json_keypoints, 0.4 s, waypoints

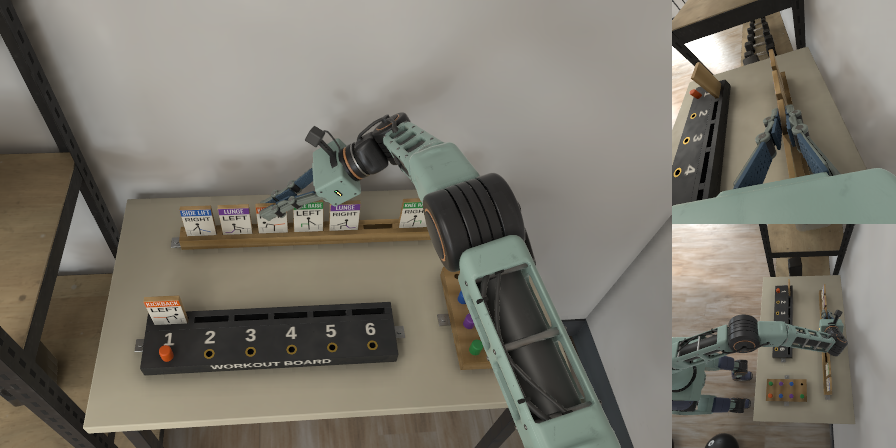R 678 320 921, 1 79 -62, 100 -1 0, 9. Base. Camera 8 281 1757, 60 -8 -80, -8 -100 3
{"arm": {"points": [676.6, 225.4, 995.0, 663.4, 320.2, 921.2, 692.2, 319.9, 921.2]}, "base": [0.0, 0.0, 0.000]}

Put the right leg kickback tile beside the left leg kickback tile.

{"arm": {"points": [665.9, 225.9, 1055.8, 657.2, 320.5, 981.9, 677.2, 320.3, 982.0]}, "base": [0.0, 0.2, 0.000]}
